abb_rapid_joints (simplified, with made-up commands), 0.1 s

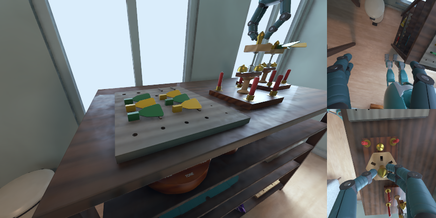R joints 109 121 -78 84 107 -101 3, 356 -616 245, 3 2 -100, 97 -22 3, 20, tips 0 -19 145, 12 18 147, -12 19 146. L joints 114 74 -53 98 -71 115 -33, 472 243 299, 0 0 -100, 0 -100 0, 126, tips 0 75 145, 12 -74 147, -12 -74 147. Torso joints 407. Base. Head -35 25. Camera 174 -53 168, 74 -52 -42, -57 -82 0
T_ROB_R: MoveAbsJ [109.1,121.1,-77.7,84.1,107.4,-100.5,3.3], v10, fine, tool0;
T_ROB_R: g_MoveTo 20.4;
T_ROB_R: Set_thumb [0.0,-18.9,145.5];
T_ROB_R: Set_index [11.5,18.0,147.2];
T_ROB_R: Set_middle [-11.5,19.2,146.3];
T_ROB_L: MoveAbsJ [114.1,73.7,-52.7,98.0,-71.4,115.2,-33.0], v10, fine, tool0;
T_ROB_L: g_MoveTo 126.1;
T_ROB_L: Set_thumb [0.0,75.1,145.4];
T_ROB_L: Set_index [11.5,-74.0,146.6];
T_ROB_L: Set_middle [-11.5,-74.0,146.6];
Set_torso [407.2];
Set_base [0.0,0.0,0.0];
Set_head [-35.0,25.0];

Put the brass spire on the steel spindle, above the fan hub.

T_ROB_R: g_MoveTo 31.9;
T_ROB_R: Set_thumb [0.0,-24.6,145.4];
T_ROB_R: Set_index [11.5,24.0,147.2];
T_ROB_R: Set_middle [-11.5,24.2,146.3];
Set_base [0.1,0.1,0.0];
Set_head [-34.9,25.0];
